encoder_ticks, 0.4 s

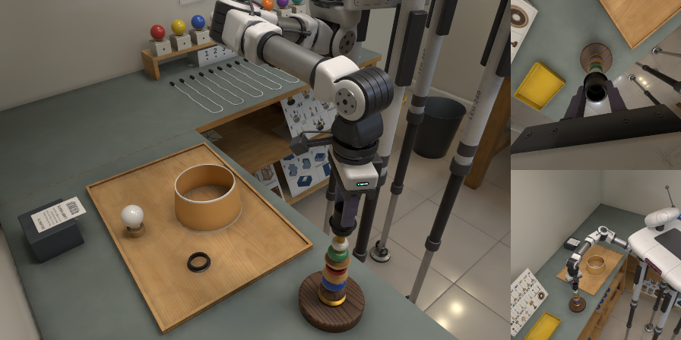R joints -31 109 -93 89 -71 87 122, 368 538 277, 0 1 -100, -5 -100 -1, 36. Torso joints 665. Base. Camera 580 1016 762, -10 -78 -61, -99 14 -3
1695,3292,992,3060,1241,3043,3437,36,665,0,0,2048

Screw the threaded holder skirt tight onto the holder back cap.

1691,3325,955,3061,1276,3011,3886,26,666,0,0,2048
